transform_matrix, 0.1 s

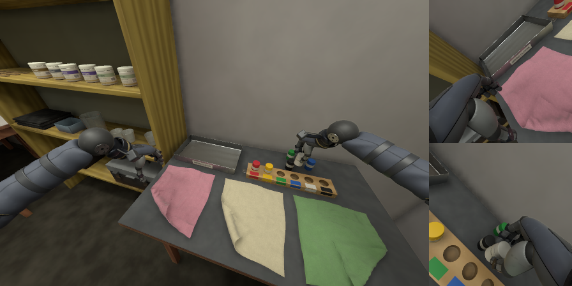R 643 -333 111, 1 0 -100, 100 1 1, 27, tips 15 27 124, 21 67 125, 4 70 126, -12 63 121, -28 65 110. L 511 283 123, 1 0 -100, -93 38 -1, 79, tips 15 1 125, 21 -94 126, 4 -94 125, -12 -95 122, -28 -95 107. Base. Camera 138 7 532, 81 6 -58, 8 -100 0
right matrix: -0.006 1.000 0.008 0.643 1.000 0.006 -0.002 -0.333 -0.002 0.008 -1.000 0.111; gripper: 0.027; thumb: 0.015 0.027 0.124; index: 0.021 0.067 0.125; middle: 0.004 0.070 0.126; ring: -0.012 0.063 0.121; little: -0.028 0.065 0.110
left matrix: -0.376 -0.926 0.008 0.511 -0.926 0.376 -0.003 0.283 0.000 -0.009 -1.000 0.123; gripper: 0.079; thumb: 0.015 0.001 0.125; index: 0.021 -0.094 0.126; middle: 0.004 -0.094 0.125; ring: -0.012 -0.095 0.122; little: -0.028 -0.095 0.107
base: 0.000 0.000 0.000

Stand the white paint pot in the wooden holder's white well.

right matrix: -0.014 1.000 0.000 0.605 1.000 0.014 0.006 -0.363 0.006 0.000 -1.000 0.107; gripper: 0.012; thumb: 0.016 0.042 0.120; index: 0.020 0.059 0.123; middle: 0.004 0.063 0.124; little: -0.028 0.066 0.110
left matrix: -0.376 -0.926 0.009 0.511 -0.927 0.376 -0.002 0.283 -0.001 -0.009 -1.000 0.123; thumb: 0.015 0.000 0.124; little: -0.028 -0.096 0.107
